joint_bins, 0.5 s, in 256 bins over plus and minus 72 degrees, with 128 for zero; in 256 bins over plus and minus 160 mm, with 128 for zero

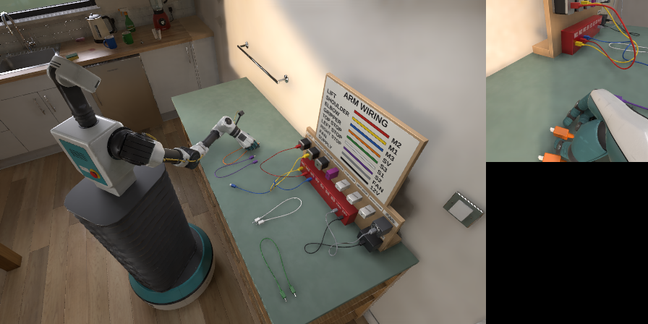R joints 38 0 49 -50 -80 138, 607 -373 14, 52 -28 -81, -47 -88 -1, 12, tips 16 28 125, 15 66 125, 7 44 74, -10 40 66, -22 39 60. Torso joints 350. Base. Camera -406 -861 1039, 60 35 -72, 44 -89 -6

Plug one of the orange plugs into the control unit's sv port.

128 128 128 127 128 128 3 128 132 127 128 123 128 128 128 128 128 128 128 128 128 128 128 128 128 128
